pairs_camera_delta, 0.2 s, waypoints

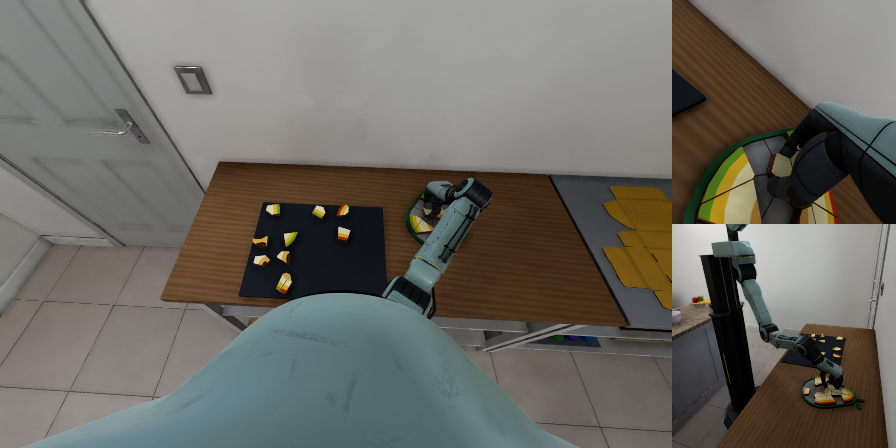R 332 -51 939, 0 55 83, -4 -83 55, 20, tips 19 28 148, 20 82 150, 8 54 75, -13 51 68. Base. Camera 1632, 0 -55 -83

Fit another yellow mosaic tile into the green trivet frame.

position x=+0 y=+0 z=+0 grip=+1 thumb thumb_x=+0 thumb_y=-1 thumb_z=+0 index index_x=+0 index_y=+0 index_z=+0 middle middle_x=+0 middle_y=-1 middle_z=+1 ring ring_x=+0 ring_y=+0 ring_z=+0 | base forward=+0 left=+0 turn_left=+0.0
